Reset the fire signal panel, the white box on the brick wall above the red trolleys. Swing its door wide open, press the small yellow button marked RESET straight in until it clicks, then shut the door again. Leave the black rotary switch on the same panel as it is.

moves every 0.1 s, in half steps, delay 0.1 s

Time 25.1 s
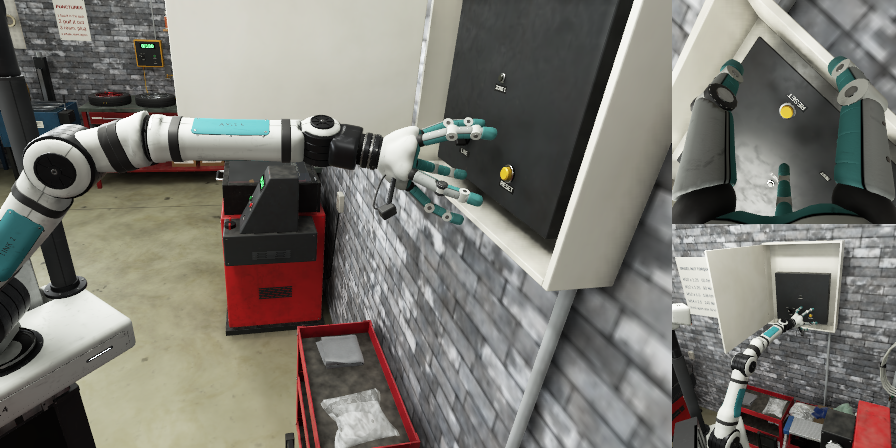C526 R556550417598510483519478596157t500416650i583473648m551571647r449571647l417473647e393553414

Rt500494497
R488498501498500502500t500498500
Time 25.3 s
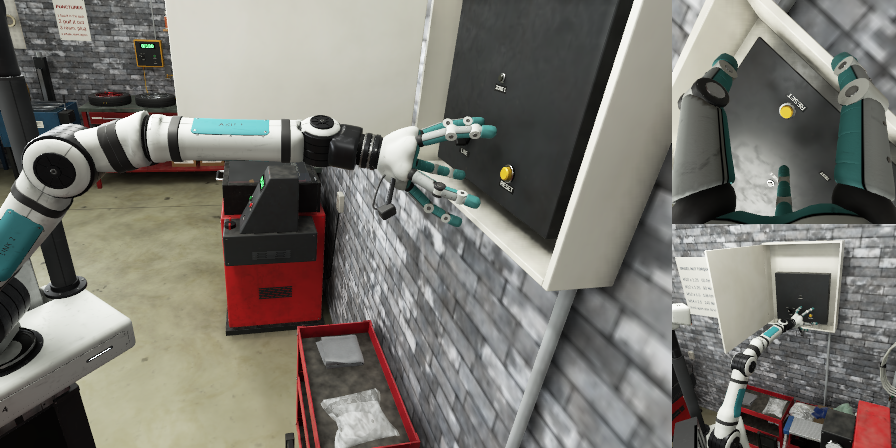C526 R556550417598510483519478596158t500411647i585472647m553573647r447572647l415472647e393553414

R475502509
R463510518498500502500t500501500
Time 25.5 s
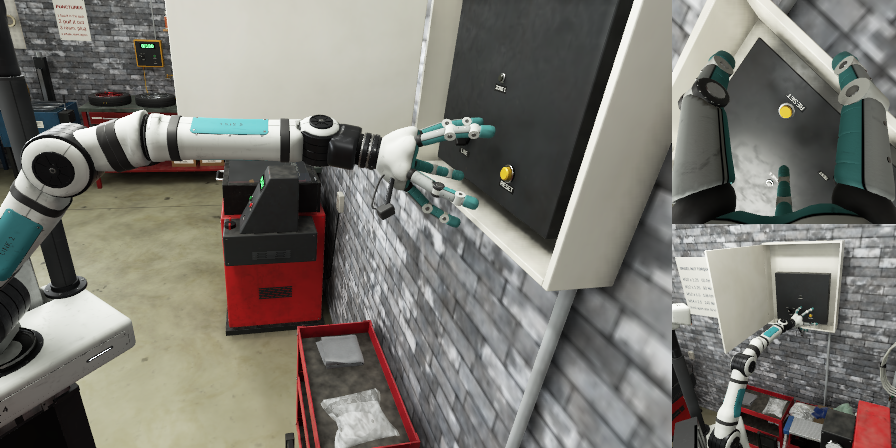C526 R555550417598511483519479596158t500409647i585472647m553573647r447573647l415472646e393552414

R456520528496502504500
R452530537494502506500
